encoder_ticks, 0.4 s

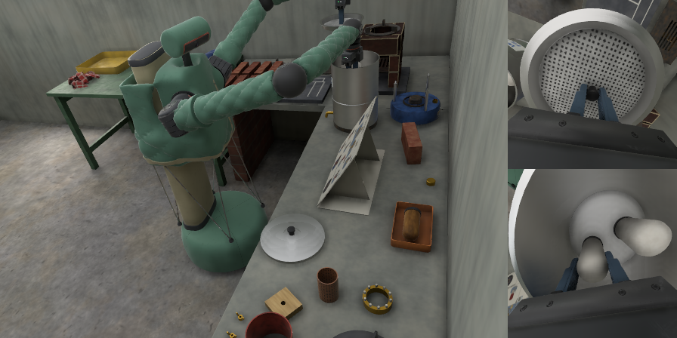R joints 110 10 -96 85 -71 89 -83, 760 177 268, 0 0 -100, 39 92 0, 47. L joints 147 64 -128 98 114 -102 28, 686 520 413, 0 0 -100, 0 100 0, 21. Torso joints 469. Camera 883 -1464 1002, -31 75 -58, 95 27 -17
3296,2161,957,3016,1244,3061,1105,47,3724,2774,594,3160,3343,886,2371,21,469

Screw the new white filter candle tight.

3343,2155,895,3019,1292,3016,1684,37,3725,2774,595,3161,3343,886,2372,0,469
